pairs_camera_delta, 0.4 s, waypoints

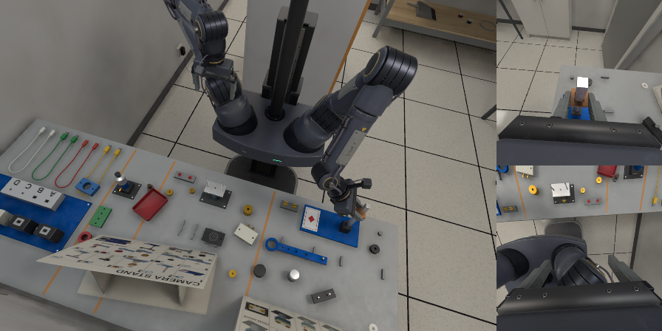R -111 -246 910, -7 53 84, -96 -25 8, 110. L 369 155 913, 65 57 51, -29 80 -52, 32. Base. Camera 1002, 7 -53 -85

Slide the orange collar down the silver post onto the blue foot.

R: position x=+0 y=+0 z=+0 rotation rx=+0.1 ry=+0.0 rz=+0.0 | L: position x=-4 y=+33 z=+53 rotation rx=+0.0 ry=+0.2 rz=-0.1 grip=-2 | base forward=+0 left=+0 turn_left=+0.0
